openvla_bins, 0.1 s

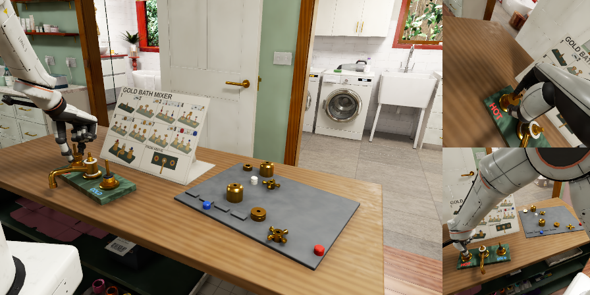R -495 20 987, -2 93 37, 17 -36 92, 18, tips 22 38 176, 21 92 178, 10 64 89, -15 61 79, -31 60 72. Base. Camera 464, 2 -93 -36

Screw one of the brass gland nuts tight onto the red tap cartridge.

128 128 128 128 128 128 7 128 127 128 128 128 128 128 128 128 128 128 128 128 128 128 128 128 128
